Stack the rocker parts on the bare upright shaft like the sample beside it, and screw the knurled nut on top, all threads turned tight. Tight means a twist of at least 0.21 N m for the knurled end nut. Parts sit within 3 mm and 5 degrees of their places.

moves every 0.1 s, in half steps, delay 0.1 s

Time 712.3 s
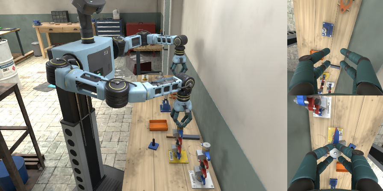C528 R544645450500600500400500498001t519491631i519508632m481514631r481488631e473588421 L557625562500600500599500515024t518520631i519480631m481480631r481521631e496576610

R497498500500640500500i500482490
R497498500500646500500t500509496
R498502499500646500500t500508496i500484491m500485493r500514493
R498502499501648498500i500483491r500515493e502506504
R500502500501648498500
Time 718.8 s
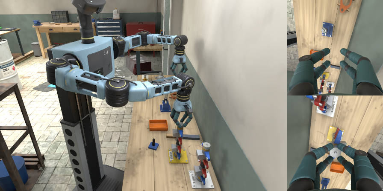C528 R544645450500600500403500474007t519489631i519513632m481513632r481488632e473587421 L557625563500600500599500515024t518520631i519480631m481480631r481521631e496576610

Rt500501500i500494499m500501499r500499499
R497500497500516500500t499499500i500493499
R496500499500544500500t499503499i500495498m500497499r500504499
R497500500500578500500t500508497i500489495m500490497r500512496
R497500500500608500500t500514494i500484491m500483493r500519492
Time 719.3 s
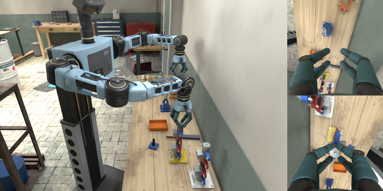C528 R544645450500600500400500495001t519491631i519509631m481514631r481488631e473587421 L557625563500600500599500515024t518520631i519480631m481480631r481521631e496576610

R497500500500628500500t500513494i500481490m500481492r500519491
R497500500501638498500t500509495i500483491m500483492r500516492
R497502500501642498500t500508496i500485492m500487494r500513494
R497502500501642498500i500483491m500486493r500514493e502506504
R499502502500642500500t500509496m500485493r500515493
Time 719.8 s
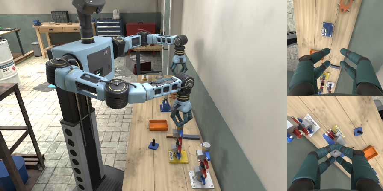C528 R544645450500600500439500579000t519496629i519507630m481510629r481493629e472589421 L556625563500600500599500515024t518520631i519480631m481480631r481521631e496576610

R500502500500642500500
R500502500500642500500
R500502500501644498500
R500502500501644498500e502504504
R501502498501644498500
